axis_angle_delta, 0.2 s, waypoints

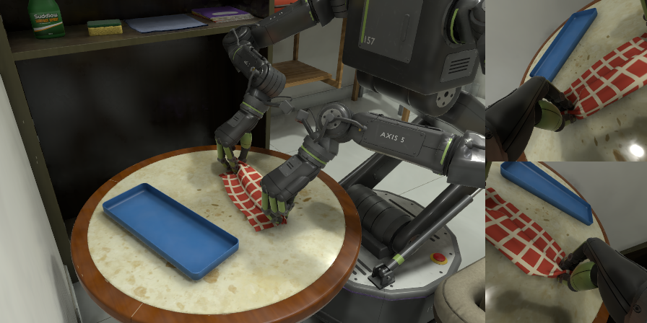R 454 -78 583, 0 1 -100, 100 5 0, 0, tips 16 36 125, 23 50 126, 6 50 126, -10 40 60, -21 39 54. L 465 130 585, 1 0 -100, -99 14 -1, 1, tips 15 -33 126, 24 -48 125, 4 -49 126, -10 -40 59, -21 -39 54. Base. Camera 831 655 1087, -41 -76 -51, -88 48 -1

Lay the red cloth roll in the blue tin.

right position: 0.0 -0.1 -0.1; rotation: -0.99 -0.04 0.12 0.1; thumb: 0.1 2.2 -0.8; index: -0.3 -1.1 -0.4; middle: -0.1 -0.9 -0.5; ring: 0.0 0.1 -0.2; little: 0.0 0.0 -0.1
left position: 0.0 0.1 -0.1; rotation: 0.71 0.56 -0.43 0.1; gripper: 0.0; thumb: 0.2 -2.4 -0.9; index: -0.3 1.0 -0.4; middle: 0.1 1.0 -0.5; ring: 0.0 -0.1 -0.2; little: 0.0 0.0 -0.1
base: 0.0 0.0 0.0
